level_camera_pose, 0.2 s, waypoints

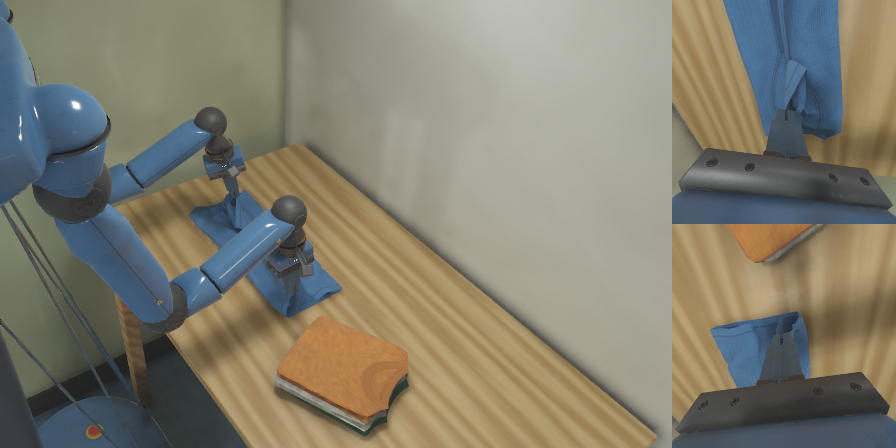R -33 1140 1146, 4 100 3, -80 5 -60, 2. L -197 1098 1445, 19 97 13, -94 22 -26, 2. Base. Camera 2016, 4 64 77, 100 -6 0
R492785537504600503420505440002 L451775611519597513406522474002 B500500500

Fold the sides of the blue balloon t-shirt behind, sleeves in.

R490784535506600505420508440000 L446771608524596517410528467000
